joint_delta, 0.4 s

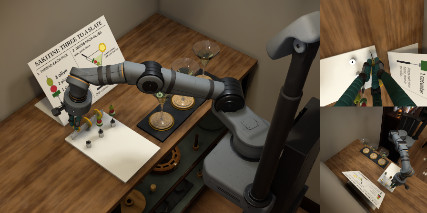R joints 19 -59 65 35 -33 82 79, 674 275 90, 25 0 -97, 84 50 22, 12. Torso joints 812. Camera -268 945 1369, 42 -54 -73, -78 -62 1

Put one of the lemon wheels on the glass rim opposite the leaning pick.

R568459388544513578549498
